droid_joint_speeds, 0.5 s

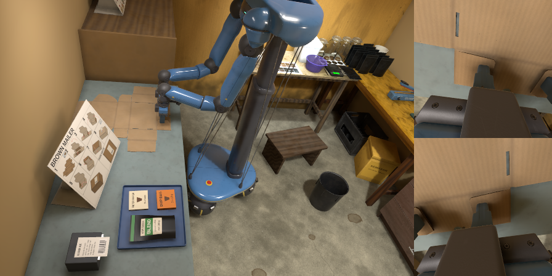R joints -29 14 81 -1 -94 24, 465 -4 823, 1 -1 -100, 8 -100 1, 0. L joints -13 5 92 0 -97 18, 455 131 823, 0 1 -100, 8 -100 0, 0. Torso joints 738. Base. Camera 418 1443 1983, -14 -71 -69, -99 4 16

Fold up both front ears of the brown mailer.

[-0.07, -0.18, 0.26, 0.00, -0.07, 0.07, 1.00, -0.06, -0.18, 0.22, 0.00, -0.03, 0.06, 1.00, -0.001, 0.001, 0.000, 0.001]
